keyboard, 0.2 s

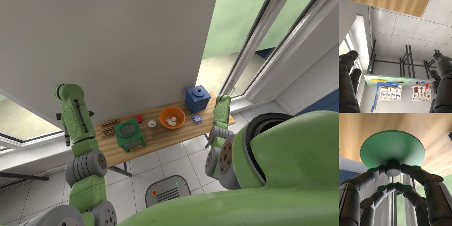R 446 774 587, 37 84 40, -73 0 68, 21, tips 18 -22 146, 18 15 147, -18 4 146, -18 -6 146. L -520 551 263, -44 86 -27, 51 -1 -86, 126, tips 18 73 147, 18 -72 147, -18 -73 147, -18 74 147. Base. Head -19 55. Camera 870, 0 82 57, 100 0 0

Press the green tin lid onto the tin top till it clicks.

R> a3 r2 s1 x15 thumb 0 1 -1 index 0 -2 -1 middle 0 -1 -1 ring 0 1 -1
